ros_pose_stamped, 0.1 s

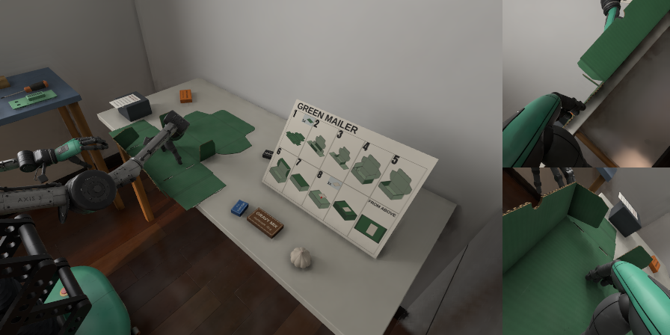R 630 -32 815, 11 1 -99, 4 100 1, 96, tips 16 -8 123, 21 100 126, 4 106 125, -12 107 121, -28 104 102. L 437 230 766, 71 -2 -70, -67 28 -69, 96, tips 15 12 123, 21 -106 124, 4 -106 125, -13 -107 122, -28 -104 102. Base. Camera 255 -820 1477, 54 52 -66, 70 -71 1
right_pose: {position: {x: 0.6302, y: -0.0321, z: 0.8154}, orientation: {x: 0.018, y: 0.998, z: 0.004, w: 0.056}}
right_gripper: {position: 0.0960}
right_thumb: {thumb_x: 0.0162, thumb_y: -0.0080, thumb_z: 0.1230}
right_index: {index_x: 0.0208, index_y: 0.1003, index_z: 0.1257}
right_middle: {middle_x: 0.0042, middle_y: 0.1065, middle_z: 0.1252}
right_ring: {ring_x: -0.0124, ring_y: 0.1071, ring_z: 0.1214}
right_little: {little_x: -0.0281, little_y: 0.1041, little_z: 0.1024}
left_pose: {position: {x: 0.4366, y: 0.2299, z: 0.7662}, orientation: {x: -0.550, y: 0.741, z: -0.237, w: 0.306}}
left_gripper: {position: 0.0960}
left_thumb: {thumb_x: 0.0149, thumb_y: 0.0121, thumb_z: 0.1227}
left_index: {index_x: 0.0208, index_y: -0.1059, index_z: 0.1241}
left_middle: {middle_x: 0.0038, middle_y: -0.1064, middle_z: 0.1252}
left_ring: {ring_x: -0.0127, ring_y: -0.1067, ring_z: 0.1216}
left_little: {little_x: -0.0279, little_y: -0.1043, little_z: 0.1023}
base: {forward: 0.0000, left: 0.0000, turn_left: 0.000}

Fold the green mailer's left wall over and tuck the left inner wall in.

right_pose: {position: {x: 0.6282, y: -0.0366, z: 0.7958}, orientation: {x: 0.016, y: 0.999, z: -0.023, w: 0.047}}
right_gripper: {position: 0.0811}
right_thumb: {thumb_x: 0.0189, thumb_y: -0.0079, thumb_z: 0.1232}
right_index: {index_x: 0.0215, index_y: 0.0912, index_z: 0.1277}
right_middle: {middle_x: 0.0067, middle_y: 0.1050, middle_z: 0.1267}
right_ring: {ring_x: -0.0124, ring_y: 0.1073, ring_z: 0.1213}
right_little: {little_x: -0.0277, little_y: 0.1048, little_z: 0.1017}
left_pose: {position: {x: 0.4599, y: 0.2269, z: 0.7287}, orientation: {x: -0.547, y: 0.727, z: -0.257, w: 0.326}}
left_thumb: {thumb_x: 0.0149, thumb_y: 0.0122, thumb_z: 0.1227}
left_index: {index_x: 0.0208, index_y: -0.1059, index_z: 0.1244}
left_middle: {middle_x: 0.0039, middle_y: -0.1059, middle_z: 0.1251}
left_ring: {ring_x: -0.0126, ring_y: -0.1071, ring_z: 0.1220}
left_little: {little_x: -0.0278, little_y: -0.1045, little_z: 0.1024}
base: {forward: -0.0001, left: 0.0001, turn_left: 0.000}
